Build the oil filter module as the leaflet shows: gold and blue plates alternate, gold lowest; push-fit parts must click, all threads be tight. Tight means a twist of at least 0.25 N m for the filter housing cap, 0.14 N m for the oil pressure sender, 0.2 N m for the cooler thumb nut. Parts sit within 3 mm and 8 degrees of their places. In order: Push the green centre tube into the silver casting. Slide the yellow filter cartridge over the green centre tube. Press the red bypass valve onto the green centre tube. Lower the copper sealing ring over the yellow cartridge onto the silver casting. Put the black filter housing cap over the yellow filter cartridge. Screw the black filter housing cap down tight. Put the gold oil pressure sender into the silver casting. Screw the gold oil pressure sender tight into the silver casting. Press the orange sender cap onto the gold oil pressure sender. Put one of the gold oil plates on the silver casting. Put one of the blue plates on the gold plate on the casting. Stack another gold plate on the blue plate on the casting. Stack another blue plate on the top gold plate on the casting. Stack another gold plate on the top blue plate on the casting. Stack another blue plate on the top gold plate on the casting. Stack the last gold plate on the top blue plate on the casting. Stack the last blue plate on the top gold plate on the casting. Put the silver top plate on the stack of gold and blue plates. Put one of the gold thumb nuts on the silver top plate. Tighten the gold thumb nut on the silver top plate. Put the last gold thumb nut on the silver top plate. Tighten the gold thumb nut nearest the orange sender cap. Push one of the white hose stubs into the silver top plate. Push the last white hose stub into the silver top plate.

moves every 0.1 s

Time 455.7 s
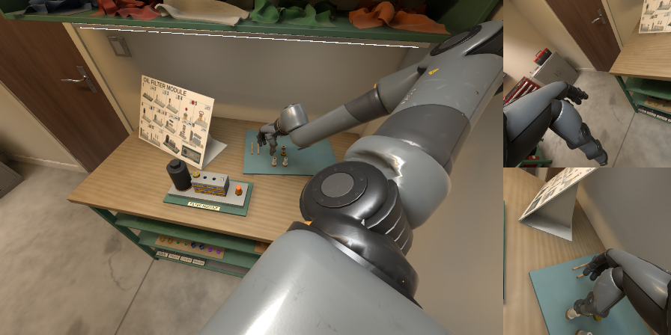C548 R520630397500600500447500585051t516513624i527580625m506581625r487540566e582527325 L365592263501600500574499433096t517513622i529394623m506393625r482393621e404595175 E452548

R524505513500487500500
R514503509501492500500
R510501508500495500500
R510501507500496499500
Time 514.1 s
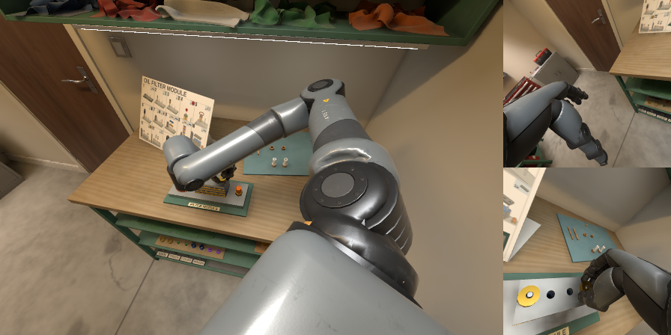C548 R476627354500600500575500566016t516530623i525563624m506563625r486543557e542555350 L365593263501600500574499433096t517513622i529394623m506393625r482393621e405595175 E452548

R499499501500496500500i500501500m500501500
R499499500500493500500t500499500i500501500m500502500
R499499499500475500500t500499500i500502500m500502500
R499500499500456500500t500498500i500503500m500502500
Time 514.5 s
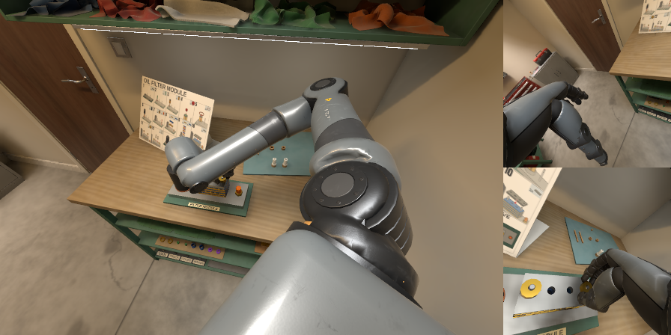C548 R476627354500600500562500579021t516528623i525564624m506566625r486543557e546554349 L365593263501600500574499433096t517513622i529394623m506393625r482393621e405595175 E452548

R500500498500447500500t500497500i500502500m500502499
R502500498500445500500t500498500
R502500498500445500500m500502500r500499501
R501500498499444500500t500499500i500501500r500499505
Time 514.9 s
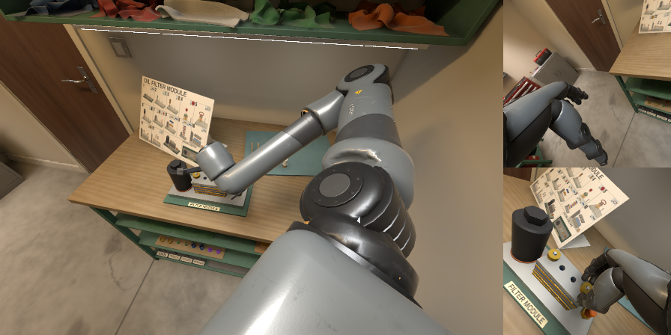C548 R475627354500600501497499600025t516526623i525566624m506568624r486543557e562545344 L365593263501600500574499433096t517513622i529394623m506393625r482393621e405595175 E452548

R501500498499444500500i500502500r500497507
R502500499499446501500t501499500r500498507
R502500500499453501500r500499505
R502500501499461501500i500501501
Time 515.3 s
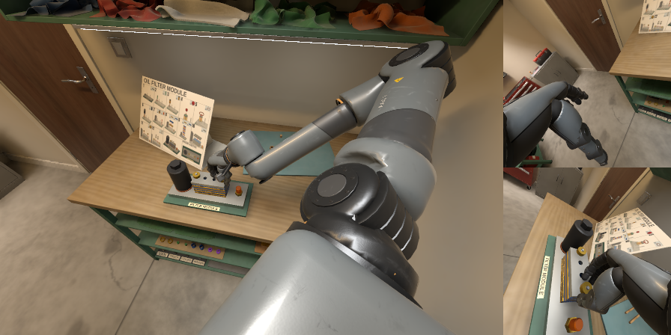C548 R476627353501600500420501560027t517525623i525568624m506569625r487540565e574534335 L365593263501600500574499433096t517513622i529394623m506393625r482393621e405595175 E452548

R502500501499465501500
R501500501500470501500
R501500501500475501500
R501500501500477500500
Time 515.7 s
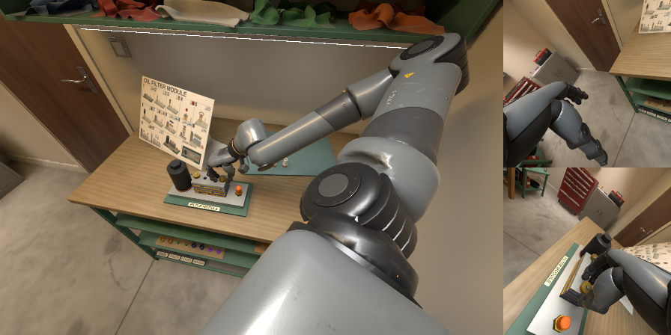C548 R477627353500600500402500519028t517525623i526569625m506569625r487540566e575532333 L365593263501600500574499433096t517513622i529394623m506393625r482393621e405595175 E452548

R501500501500477499500
R501500500500476499500
R501500499500473500500
R500500499499471500500
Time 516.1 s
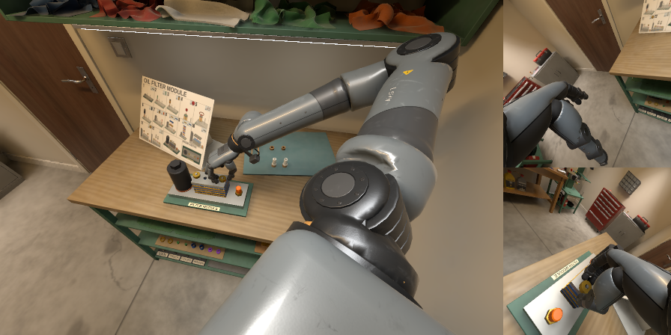C548 R477627354500600501401500483028t517525623i526569625m506569625r487540566e572532336 L365593263501600500574499433096t517513622i529394623m506393625r482393621e405595175 E452548

R500500499499470499500
R500500499500474500500
R500500500500486500500
hold
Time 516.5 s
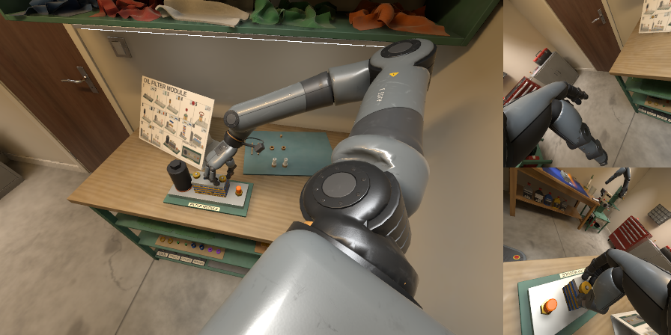C548 R477627354499600500413500451028t517525623i526569625m506569625r487540566e568535339 L365593263501600500574499433096t517513622i529394623m506393625r482393621e405595175 E452548

hold
R501500499500501500500i500497500m500498500
R500500499500502500500t500504501i499494500m500495500
R500500500499503500500i499493500m500495500
